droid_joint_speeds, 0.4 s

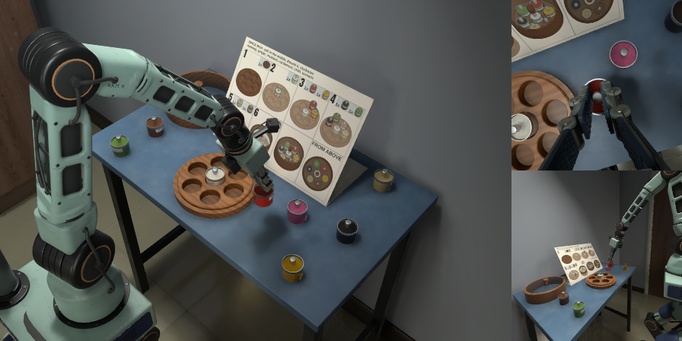R joints -11 7 -19 129 8 21 -8, 484 -51 135, 40 -4 -92, -9 -100 0, 14. Torso joints 290. Base. Camera -178 -636 1053, 52 48 -71, 68 -74 0

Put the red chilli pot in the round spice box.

[-0.13, 0.15, 0.26, -0.29, 0.08, 0.14, -0.18, 1.00, 0.000, 0.000, 0.000, 0.000]
